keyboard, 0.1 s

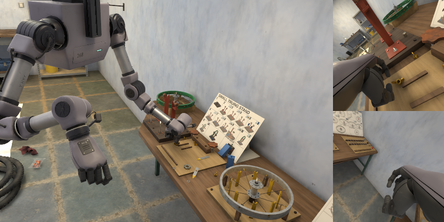R -172 509 581, 0 100 0, 68 0 -73, 10, tips 15 28 108, 22 64 110, 5 43 74, -11 40 66, -27 38 60. L 96 833 1338, 0 100 0, 47 0 -89, 7, tips 15 -30 108, 22 -62 109, 5 -43 74, -11 -40 66, -27 -38 59. Base. Camera 871, 3 42 90, 100 -6 0

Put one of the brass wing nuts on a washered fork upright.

L> a1 f4
